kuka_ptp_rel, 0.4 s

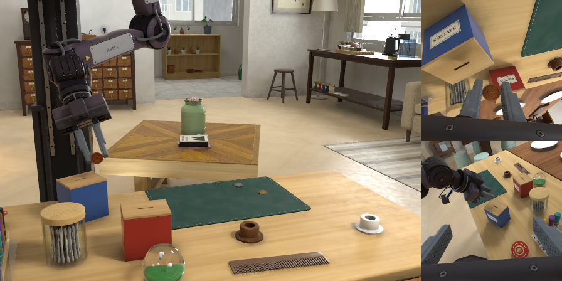R joints -1 70 -30 109 -41 31 -146, 362 -162 298, 9 90 -43, 97 -17 -16, 110. L joints -12 11 -50 96 70 -47 -16, 376 135 136, 54 30 -79, -8 95 31, 24. Torso joints 931. Base. Camera 1317 220 419, -95 16 -26, 16 99 1

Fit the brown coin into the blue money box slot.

R: PTP_REL {A1 -0.01, A2 -0.03, A3 0.01, A4 0.15, A5 0.03, A6 -0.19, A7 0.08}
L: PTP_REL {A1 -0.66, A2 -12.05, A3 9.38, A4 -3.46, A5 -1.12, A6 -5.54, A7 16.41}
L: GRIP(19.3)
